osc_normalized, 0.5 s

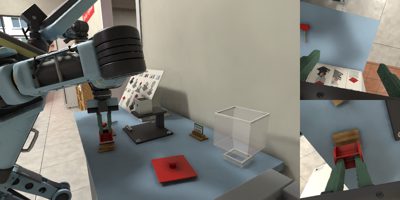R 323 -197 75, -4 -14 -99, 97 -24 -1, 21. L 333 275 315, 0 0 -100, 0 100 0, 110. Base. Camera 207 -829 338, 43 87 -24, 89 -45 -4

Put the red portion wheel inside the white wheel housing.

[0.203, 0.070, 0.537, -0.052, 0.015, 0.095, 0.56, 0.000, 0.000, 0.000, 0.000, 0.000, 0.000, -1.00, 0.000, 0.000, 0.000]
